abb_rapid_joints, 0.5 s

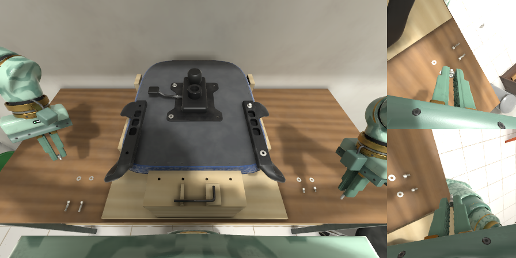R joints 82 87 -93 127 135 -118 -9, 243 -390 971, -42 1 -91, -91 2 42, 8. L joints 94 73 -96 115 -122 124 44, 326 362 1004, -39 0 -92, -65 71 27, 9. Torso joints 362. Base. Head 0 54. Camera 130 0 1388, 58 0 -81, 0 -100 0
T_ROB_R: MoveAbsJ [81.7,87.2,-92.6,126.8,135.3,-118.1,-9.2], vmax, fine, tool0;
T_ROB_R: g_MoveTo 8.3;
T_ROB_L: MoveAbsJ [93.8,73.1,-96.3,114.8,-121.8,124.0,44.1], vmax, fine, tool0;
T_ROB_L: g_MoveTo 8.7;
Set_torso [361.9];
Set_base [0.0,0.0,0.0];
Set_head [0.1,54.3];

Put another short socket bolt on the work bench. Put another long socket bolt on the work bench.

T_ROB_R: MoveAbsJ [77.6,78.5,-104.2,116.9,125.0,-106.0,41.3], vmax, fine, tool0;
T_ROB_R: g_MoveTo 0.2;
T_ROB_L: MoveAbsJ [83.8,71.5,-102.4,108.3,-120.3,112.3,20.3], vmax, fine, tool0;
T_ROB_L: g_MoveTo 0.0;
Set_torso [360.9];
